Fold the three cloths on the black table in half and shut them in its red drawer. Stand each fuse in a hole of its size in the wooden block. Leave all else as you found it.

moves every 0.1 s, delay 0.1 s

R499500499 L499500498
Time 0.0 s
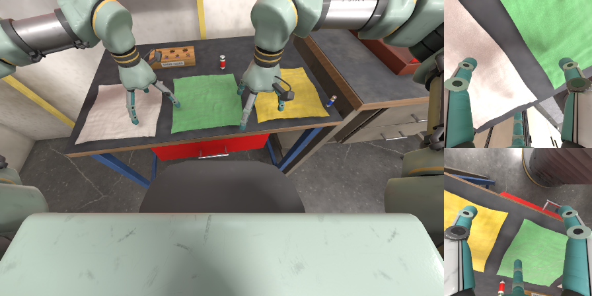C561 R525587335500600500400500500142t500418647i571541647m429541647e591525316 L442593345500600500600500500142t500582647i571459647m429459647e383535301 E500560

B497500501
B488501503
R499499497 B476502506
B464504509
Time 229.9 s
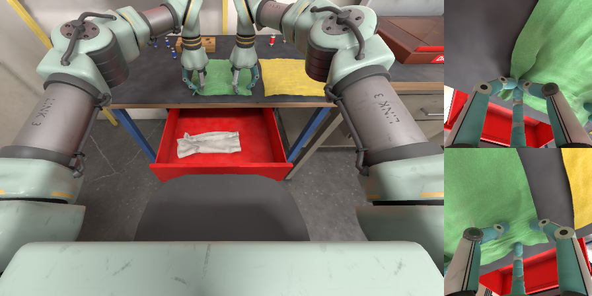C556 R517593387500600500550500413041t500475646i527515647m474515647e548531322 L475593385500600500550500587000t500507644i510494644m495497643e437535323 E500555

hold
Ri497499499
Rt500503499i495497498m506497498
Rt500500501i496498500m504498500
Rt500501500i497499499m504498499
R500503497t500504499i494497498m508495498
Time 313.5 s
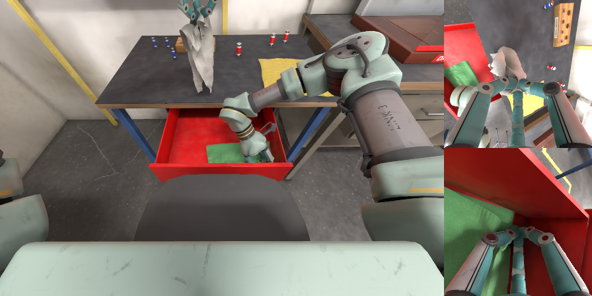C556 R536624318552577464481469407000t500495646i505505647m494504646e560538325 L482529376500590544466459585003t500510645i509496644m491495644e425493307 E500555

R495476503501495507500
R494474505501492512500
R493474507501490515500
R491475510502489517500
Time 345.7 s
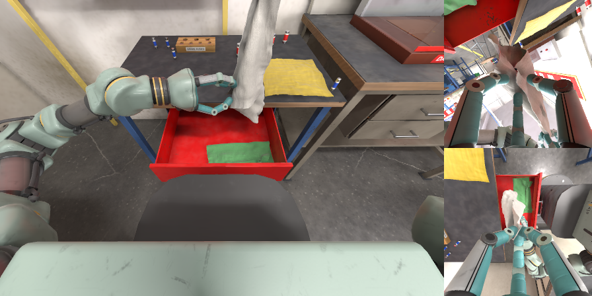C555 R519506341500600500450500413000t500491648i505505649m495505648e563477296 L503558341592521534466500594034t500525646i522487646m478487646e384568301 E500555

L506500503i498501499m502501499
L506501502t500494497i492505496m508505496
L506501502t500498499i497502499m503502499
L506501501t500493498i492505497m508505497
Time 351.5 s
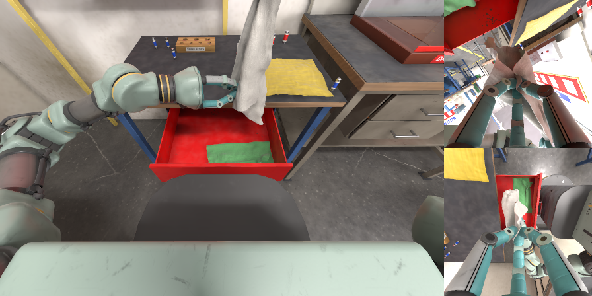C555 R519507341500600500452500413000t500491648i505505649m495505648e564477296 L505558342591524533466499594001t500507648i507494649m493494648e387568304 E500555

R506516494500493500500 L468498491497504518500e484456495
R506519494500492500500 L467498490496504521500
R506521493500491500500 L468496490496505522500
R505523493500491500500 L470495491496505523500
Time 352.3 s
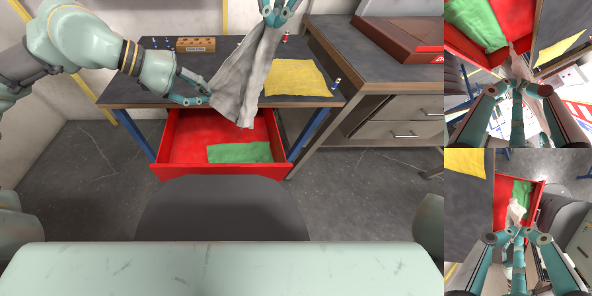C555 R523520338500600500468500405000t500491648i505505649m495505648e576484300 L487558337573565522477494597001t500507648i507494649m493494648e379542300 E500555

R503525490500491500500 L479492491495505523500
R502527490500491500500 L481492491496505523500
R502527490500491500500 L481492491496505523500
R501529490500491500500 L482492491496505524500
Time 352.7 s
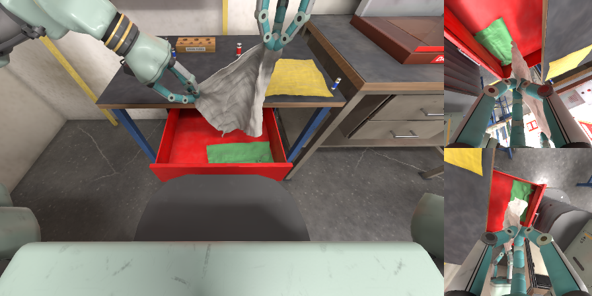C555 R525528335500600500478500403000t500491648i505505649m495505648e582489302 L480556335555582514484494598001t500507648i507494649m493494648e382530301 E500555

R501529490500491500500 L483492491496505524500
R501530490500491500500 L485491491496505524500
R500531490500491500500 L486492490495505524500
R500532489500491500500 L488493489495505523500
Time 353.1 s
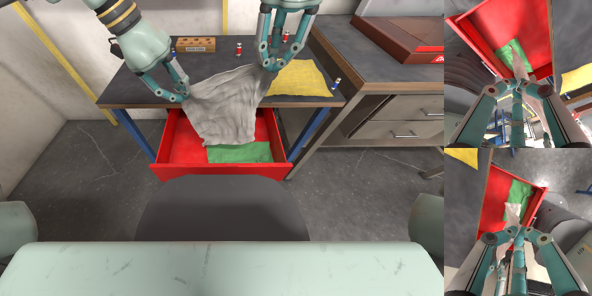C555 R525536333500600500486500401000t500491648i505505649m495505648e586495305 L475554332535593509490495599001t500507648i507494649m493494648e388517303 E500555

R499531490500491500500 L489494490496505522500
R499529490500492500500 L491494490497504520500
R499524492500494500500 L493495492497503517500
R499519493500495500500 L495497493498502513500i476516482
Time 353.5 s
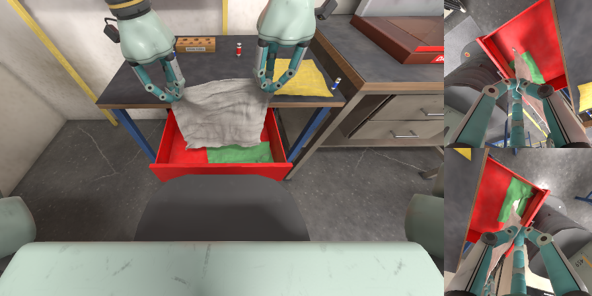C556 R524552326500600500496500400000t500491648i505505649m495505648e587506303 L469556325509600502498498600001t500507648i506494649m493494648e395511300 E500555

R498512495
L498499497499501504500
L498500498
hold
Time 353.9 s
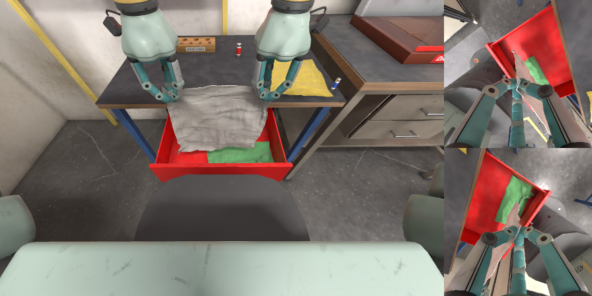C556 R524556325500600500500500400000t500491648i505505649m495505648e588509305 L468556324500600500499500600001t500507648i506494649m493494648e399506300 E500555

hold
hold
hold
hold
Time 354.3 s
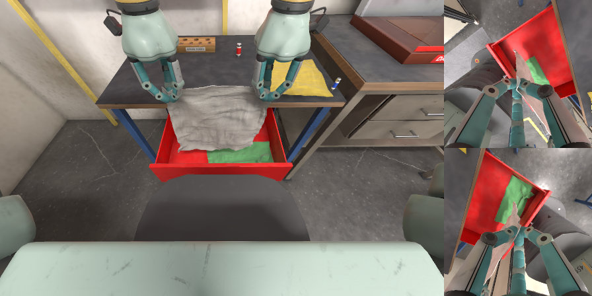C556 R524556324500600500500500400000t500491648i505505649m495505648e588509305 L468556324500600500499500600001t500507648i506494649m493494648e400506300 E500555

hold
hold
hold
hold
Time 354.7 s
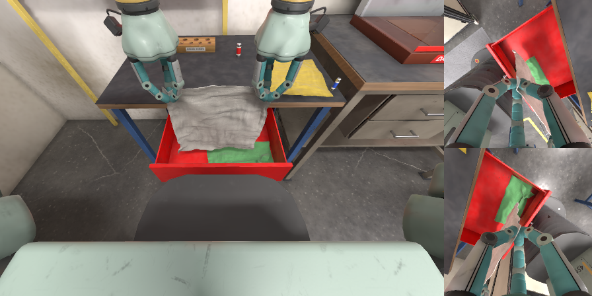C556 R524556324500600500500500400000t500491648i505505649m495505648e588509305 L468556324500600500499500600001t500507648i506494649m493494648e400506300 E500555

hold
hold
hold
hold
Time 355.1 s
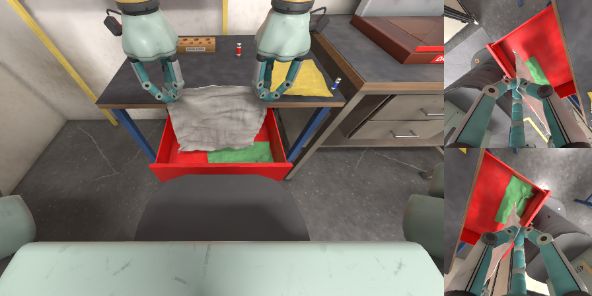C556 R524556324500600500500500400000t500491648i505505649m495505648e588509305 L468556324500600500499500600001t500507648i506494649m493494648e400506300 E500555

hold
hold
hold
hold
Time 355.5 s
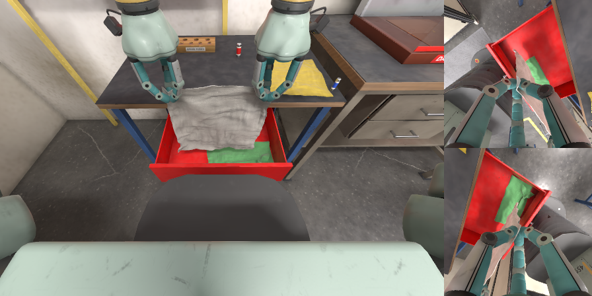C556 R524556324500600500500500400000t500491648i505505649m495505648e588509305 L468556324500600500499500600001t500507648i506494649m493494648e400506300 E500555

hold
hold
hold
hold
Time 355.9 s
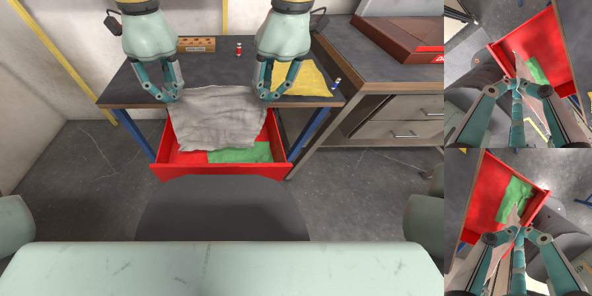C556 R524556324500600500500500400000t500491648i505505649m495505648e588509305 L468556324500600500499500600001t500507648i506494649m493494648e400506300 E500555

hold
hold
hold
hold
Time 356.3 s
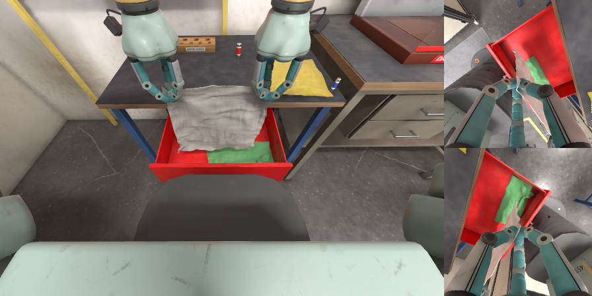C556 R524556324500600500500500400000t500491648i505505649m495505648e588509305 L468556324500600500499500600001t500507648i506494649m493494648e400506300 E500555

hold
R499501496 L499501497
R498502493 L498503495
R498504490 L498505492
R497506487 L497507490
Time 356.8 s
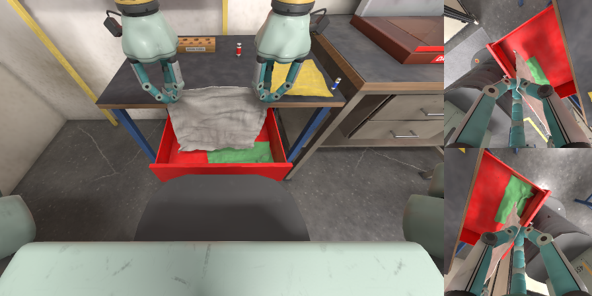C556 R524556324500600500500500400000t500491648i505505649m495505648e589509305 L468556324500600500499500600001t500507648i506494649m493494648e400506300 E500555

R497508485 L497509489500501500500
R497510484 L497511488
R497511484 L497512489
R497512485 L497512489
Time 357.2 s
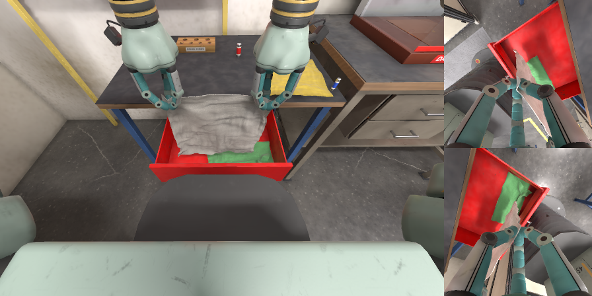C556 R523559319500600500500500400000t500491648i505505649m495505648e589511305 L467559321500600500500500600001t500507648i506494649m493494648e398507301 E500555

R497513486 L497513490
R497515487 L497514490
R497516488 L497516491
R497518489 L497517492
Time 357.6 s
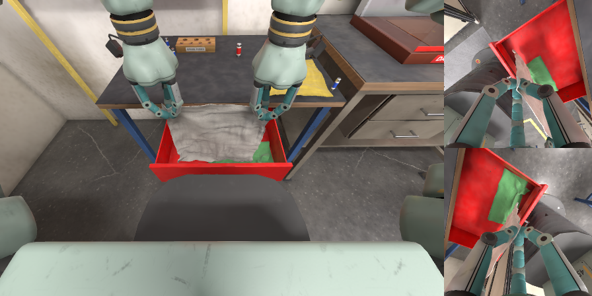C556 R523563315500600500500500400000t500491648i505505649m495505648e589513307 L467563318500600500500500600001t500507648i506494649m493494648e397510301 E500555

R498518490499500500500 L498517494
R498517493 L498516495
R498515498 L498515500
R498513505 L498513505
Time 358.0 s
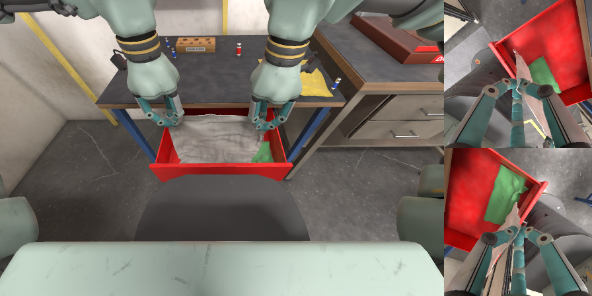C556 R523569313500600500500500400000t500491648i505505649m495505648e590517308 L466569316500600500500500600001t500507648i506494649m493494648e396513302 E500555

R499511511 L498512511
R499510515 L499511514
R499509517 L499511515
R499509517 L499511515
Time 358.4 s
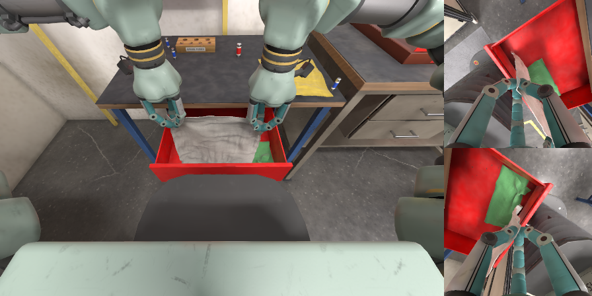C556 R522573317500600499500499400000t500491648i505505649m495505648e590520309 L466573320500600500500500600001t500507648i506494649m493494648e396516304 E500555

R499509516 L499510515
R499509515 L499510514
R499510515 L499510513
R499511515 L499510513
